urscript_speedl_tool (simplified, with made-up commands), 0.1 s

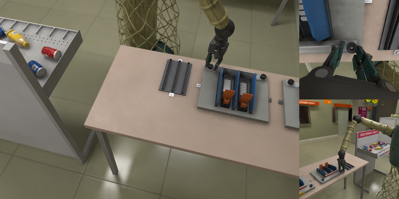R 337 942 868, -1 100 0, -84 -1 54, 34. Base. Camera 990, 0 83 56, 100 -1 0

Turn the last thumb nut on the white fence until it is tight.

speedl(in_tool([0.000, 0.000, 0.000, 0.00, 0.00, 0.00]), a=5)
rq_move(178)
set_base([0.000, 0.000, 0.00])
